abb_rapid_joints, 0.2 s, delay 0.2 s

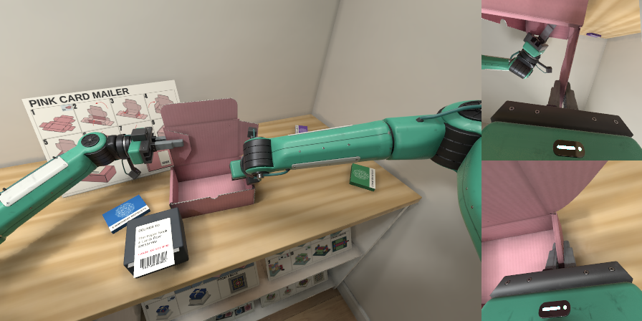R joints 99 20 -107 108 -122 65 -98, 606 24 34, 55 17 -82, 30 -95 0, 9. L joints 41 61 -38 106 145 -43 107, 594 214 168, 28 -96 -2, 96 28 4, 8. Torso joints 548. Base. Camera 138 7 489, 76 5 -64, 7 -100 0
T_ROB_R: MoveAbsJ [99.3,19.8,-106.8,108.3,-121.9,65.4,-98.2], vmax, fine, tool0;
T_ROB_R: g_MoveTo 9.1;
T_ROB_L: MoveAbsJ [41.1,60.8,-37.8,106.1,145.1,-42.7,107.3], vmax, fine, tool0;
T_ROB_L: g_MoveTo 7.8;
Set_torso [547.6];
Set_base [0.0,0.0,0.0];

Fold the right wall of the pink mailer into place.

T_ROB_R: MoveAbsJ [97.5,19.1,-107.9,107.4,-124.0,64.9,-97.2], vmax, fine, tool0;
T_ROB_R: g_MoveTo 8.0;
T_ROB_L: MoveAbsJ [41.4,60.9,-38.8,105.7,144.4,-43.1,108.0], vmax, fine, tool0;
T_ROB_L: g_MoveTo 0.1;
Set_torso [546.8];
Set_base [0.0,-0.1,0.0];
